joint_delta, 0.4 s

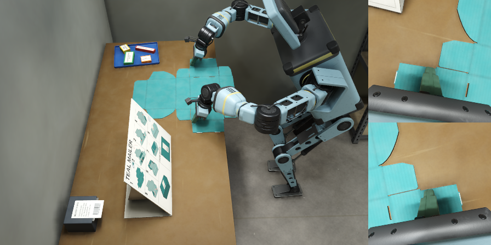R joints 122 43 -90 97 -108 77 -123, 622 -228 18, 38 -1 -92, -2 -100 0, 0. L joints 133 41 -106 95 -100 67 -123, 629 219 18, 38 -2 -93, -2 -100 2, 0. Torso joints 336. Base. Camera 658 1433 1323, 1 -68 -74, -100 2 -4

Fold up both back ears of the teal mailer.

R506456511407522502443501 L495462516413529510448500 B500500500
